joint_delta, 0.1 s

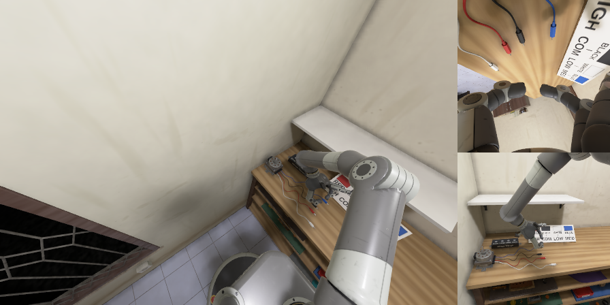R joints -18 65 22 82 147 -92 -58, 600 141 122, 5 -69 -72, 89 -29 34, 23, tips 0 -25 157, 30 124 158, 0 20 159, -30 124 158. Torso joints 891. Base. Camera -13 216 954, 38 49 -78, 79 -61 0

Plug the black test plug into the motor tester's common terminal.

R528535540464485503384499t500500501i500502498m500503501r500502498 B500500500
